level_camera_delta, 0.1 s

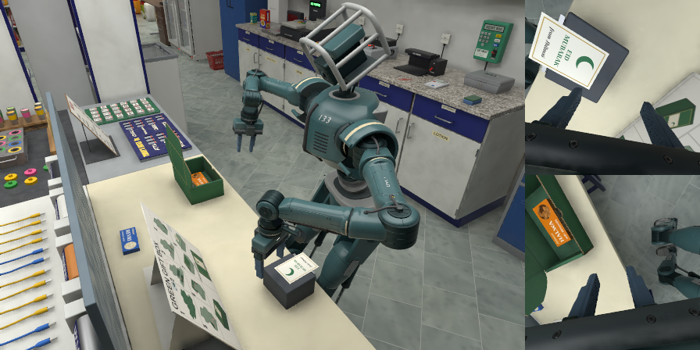R -80 693 1278, -16 99 -4, 95 17 26, 40. L 12 765 730, -1 100 1, -60 0 -80, 85. Base. Camera 906, -1 54 84, 100 1 0

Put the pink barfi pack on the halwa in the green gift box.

R500500500 L501503478
